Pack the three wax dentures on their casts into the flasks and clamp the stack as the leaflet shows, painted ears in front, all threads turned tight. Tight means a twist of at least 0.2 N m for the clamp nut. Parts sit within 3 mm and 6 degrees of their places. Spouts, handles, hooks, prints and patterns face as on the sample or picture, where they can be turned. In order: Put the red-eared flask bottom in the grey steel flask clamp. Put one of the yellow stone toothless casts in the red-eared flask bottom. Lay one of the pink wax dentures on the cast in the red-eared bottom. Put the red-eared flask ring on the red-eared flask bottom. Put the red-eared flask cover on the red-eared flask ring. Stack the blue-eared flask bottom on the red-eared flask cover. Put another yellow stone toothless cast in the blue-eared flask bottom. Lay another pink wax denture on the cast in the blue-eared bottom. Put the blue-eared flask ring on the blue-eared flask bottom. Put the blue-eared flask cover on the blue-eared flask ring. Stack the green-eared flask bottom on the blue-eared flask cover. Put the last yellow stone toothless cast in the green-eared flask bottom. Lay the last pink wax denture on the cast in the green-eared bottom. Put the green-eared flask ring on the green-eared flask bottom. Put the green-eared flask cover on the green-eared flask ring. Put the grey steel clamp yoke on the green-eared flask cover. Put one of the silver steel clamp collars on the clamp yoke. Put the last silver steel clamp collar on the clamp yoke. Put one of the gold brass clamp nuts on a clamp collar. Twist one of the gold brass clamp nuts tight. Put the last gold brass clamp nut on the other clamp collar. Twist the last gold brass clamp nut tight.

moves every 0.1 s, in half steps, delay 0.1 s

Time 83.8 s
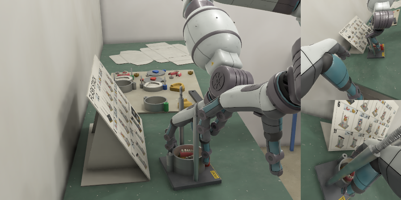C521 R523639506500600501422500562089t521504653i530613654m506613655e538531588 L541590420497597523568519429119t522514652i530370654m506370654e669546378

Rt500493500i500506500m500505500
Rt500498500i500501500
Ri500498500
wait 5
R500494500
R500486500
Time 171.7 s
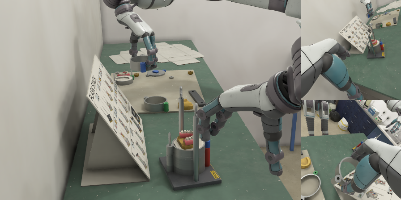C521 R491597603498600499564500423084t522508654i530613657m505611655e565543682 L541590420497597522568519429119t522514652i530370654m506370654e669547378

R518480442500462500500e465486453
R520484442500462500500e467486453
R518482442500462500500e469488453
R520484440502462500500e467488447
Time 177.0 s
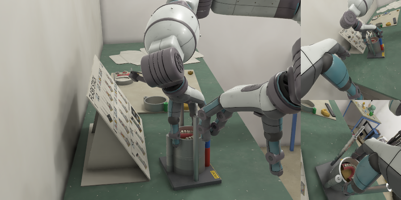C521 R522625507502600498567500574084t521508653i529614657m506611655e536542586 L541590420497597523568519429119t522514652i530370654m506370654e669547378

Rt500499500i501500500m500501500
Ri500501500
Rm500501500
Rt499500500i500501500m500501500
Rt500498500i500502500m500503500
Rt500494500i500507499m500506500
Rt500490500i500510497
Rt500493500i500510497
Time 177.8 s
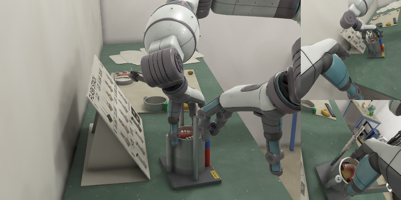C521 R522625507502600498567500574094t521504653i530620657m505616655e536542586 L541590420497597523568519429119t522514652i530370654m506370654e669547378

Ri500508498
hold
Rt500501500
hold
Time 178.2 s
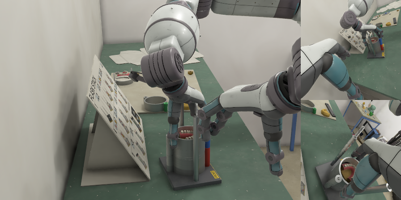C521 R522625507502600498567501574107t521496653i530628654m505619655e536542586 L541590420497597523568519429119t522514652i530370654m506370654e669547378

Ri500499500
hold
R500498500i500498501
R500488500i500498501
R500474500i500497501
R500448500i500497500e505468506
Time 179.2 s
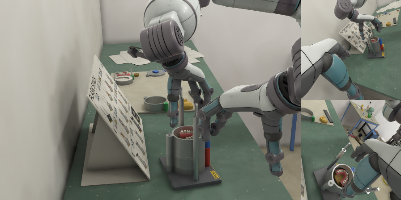C521 R522606507502600497567501574103t521498653i530623655m505619655e537534587 L541590420497597523568519429119t522514652i530370654m506370654e669547378

R498410502i500498500e512452503
R500436500i500498500e510466499
R500458500i500498500e506480499
R500486500e502494498
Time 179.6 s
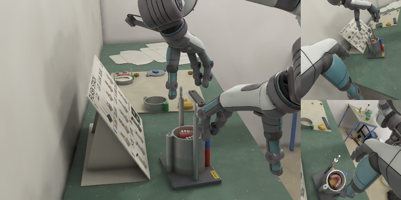C521 R522589507502600497567501574102t521498653i530619655m505619655e540523588 L542590420497597522568519429119t522514652i530370654m506370654e669547378

R498494500
hold
hold
hold
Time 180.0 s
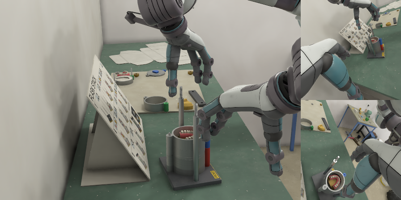C521 R522588507502600497567501574101t521498653i530618655m505619655e540523588 L541590420497597523568519429119t522514652i530370654m506370654e669547378

Rt500498500i499502500m500492499
Rt500495500i496506500m501467490
Rt500492499i494508498m502443464
Rt501492499i494507498m502450446
Rt500494499m503474454
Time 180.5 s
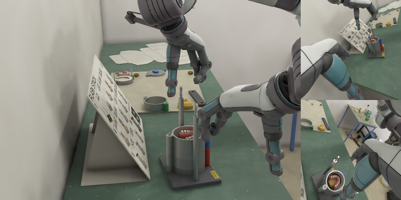C521 R522588507502600498567501574086t521491653i524625655m506569629e540523588 L541590420497597522568519429119t522514652i530370654m506370654e669547378

Rm501493476
Ri499502499
hold
R500498500t500501500i499498500m500500499
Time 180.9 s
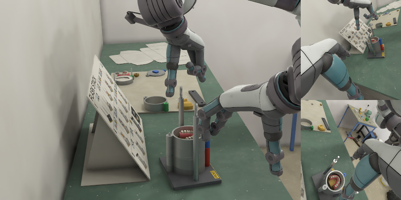C521 R522588507502600498567501574084t521487652i522628653m508554594e540523588 L541590420497597522568519429119t522514652i530370654m506370654e669547378

R499490508t500505501i500497501
R498482520500502500500t500508501i500495500
R495480549500504500500t500509501i500494500e501484548
R494484579500508500500t500510500i500491499e499484576
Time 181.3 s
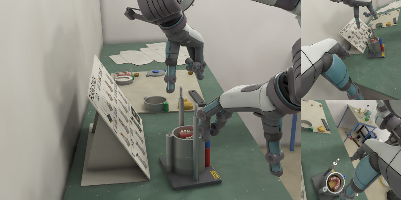C521 R522585510502600498568501574074t521493653i522620655m508554593e540522590 L541590420497597523568519429119t522514652i530370654m506370654e669547378

R492490601500518498500t500510500i500491500e500490600
R491498611500526498500t500510500i500490500e503496610
R491504609500532498500t500510500i500490497e509496612
R490506601500536500500t500510497i500490492e512500605
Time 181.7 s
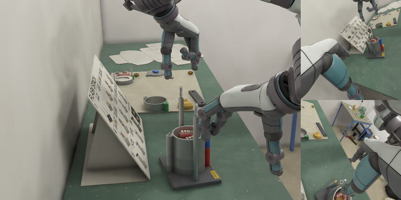C521 R520584531501600497578501563055t521506653i522607655m508554593e540519610 L541590420497597523568519429119t522514652i530370654m506370654e669547378

R493506589500538500500t501511490i501491487e516502597
R494508579500538498500t503511483i503491484e517506587
R493508571500538498500t502508484i502491489e518506577
R493510569502538498500t501507490i501497495e519508572
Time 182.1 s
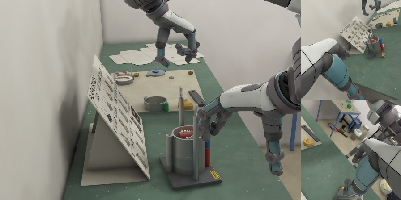C521 R519585549500600496592501539032t524521640i524593638m508554593e544519631 L541590420497597523568519429119t522514652i530370654m506370654e669547378

R494510565502538498500t500505496i501497499e523508574
R494508563500538500500i500498500e525508574
R496510563500538500500e530508575
R496512563500538500500t500501500e531510573
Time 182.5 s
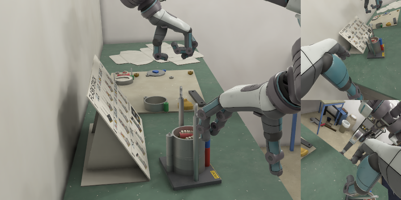C521 R517587563500600497599501512024t524527633i525589635m508554593e548521647 L541590420497597523568519429119t522514652i530370654m506370654e669547378

R494514563500538500500t500502500i500498499m500500499e533514573
R494512563500538500500t500501500i500500499m501500500e535508567
R496512561498538498500i500501500m501500500e539512571
R496510561498538498500m500500501e541512568
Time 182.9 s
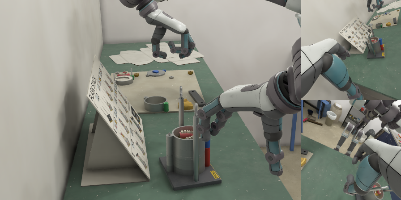C521 R516590577499600497599501484022t524529633i525588634m509554593e555523662 L541590420497597523568519429119t522514652i530370654m506370654e669547378

R494512563500538500500m499500500e545512568
R494512563500538500500e544510562
R496514563500538500500e546514562
R494510563500538500500i500499500e546514558
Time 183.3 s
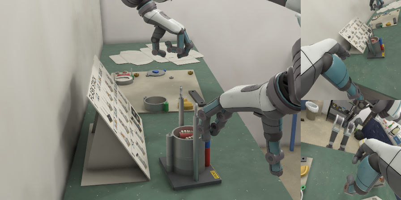C521 R515593590498600497590500457023t524529633i525589635m508554593e564525676 L541590420497597523568519429119t522514652i530370654m506370654e669547378

R494512563500538500500e550518559
R494512561500538500500e552512555
R496514561500538500500
R496512561500538500500
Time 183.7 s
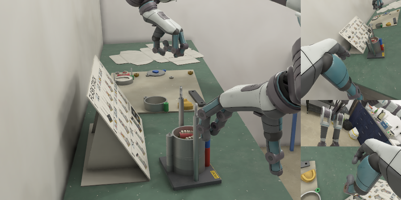C521 R514595603498600497574500433022t524529633i525588635m508554593e575528688 L541590420497597523568519429119t522514652i530370654m506370654e669547378

R496512563498538500500
R494512563498538500500e557516547
R494512563500538500500e554512541
R496512563500538500500e556516541
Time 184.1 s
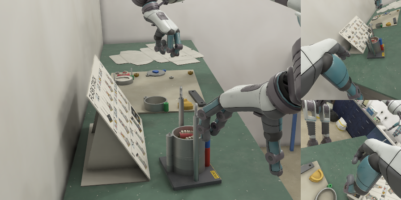C521 R513598617497600497553499415022t524529633i525588635m508554593e586533698 L541590420497597523568519429119t522514652i530370654m506370654e669547378

R496512561500538500500e558520541
R496514561500538500500e556522537
R494512563500538500500e558520535
R494510563500538502500e557520533
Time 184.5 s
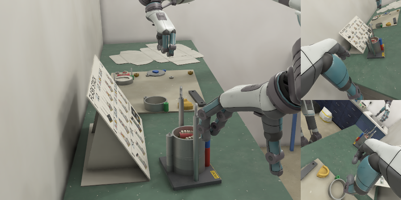C521 R512601630497600498527499404022t524529633i525588635m508554593e598536707 L541590420497597523568519429119t522514652i530370654m506370654e669547378

R494510561500538502500e557524531
R496512561500538500500e555532529
R496514563500538500500e553540527
R494512563500538500500e552530523
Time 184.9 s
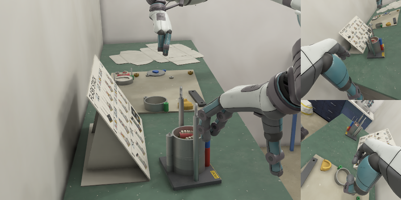C521 R511603643497600499499499400022t524529633i525588635m508554593e609542713 L542590420497597523568519429119t522514652i530370654m506370654e669547378

R494512561500538500500
R496512561500540500500
R496510561500538502500
R496512561500538502500
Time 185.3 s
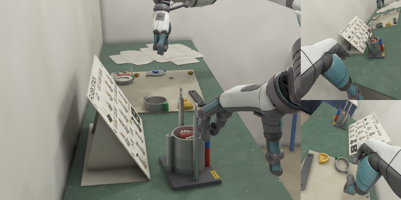C521 R510606656497600499470499405022t524529633i525588635m508554593e620548717 L541590420497597523568519429119t522514652i530370654m506370654e669547378

R494512561500538500500
R494514563500538500500
R494512563500538502500
R494512561500538502500
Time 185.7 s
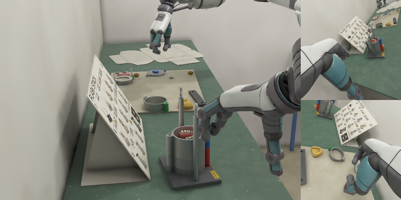C521 R509609670497600500445498417022t524529633i525588635m508554593e629553720 L541590420497597523568519429119t522514652i530370654m506370654e669547378

R494512561500538500500
R496512561500538500500
R494512561500538500500
R494512561500538500500
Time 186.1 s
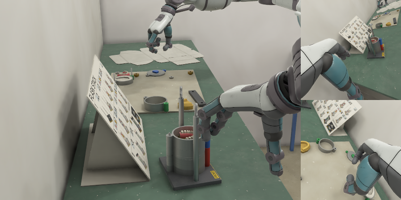C521 R508611683497600500424498436022t524529633i525588635m508554593e637557721 L541590420497597523568519429119t522514652i530370654m506370654e669547378

R494514563500538500500
R496512561502538502500
R496512561502538502500
R494512563500538500500
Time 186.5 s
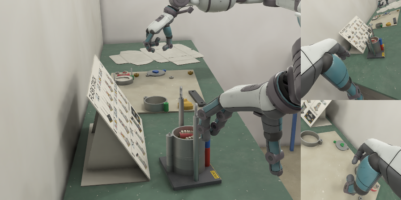C521 R507614696497600500409498459022t524529633i525588635m508554593e642559722 L541590420497597523568519429119t522514652i530370654m506370654e669547378

R493514569500538500500
R491516575500538500500
R492518585500538500500
R492518587502536500500
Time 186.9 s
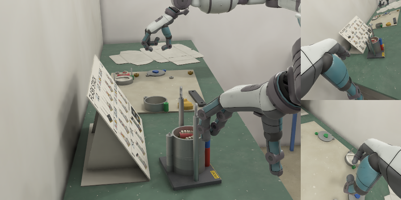C521 R505617711498600500401498487022t524529633i525588635m508554593e645560722 L541590420497597523568519429119t522514652i530370654m506370654e669547378

R496512557502524500500
R498506520
hold
hold
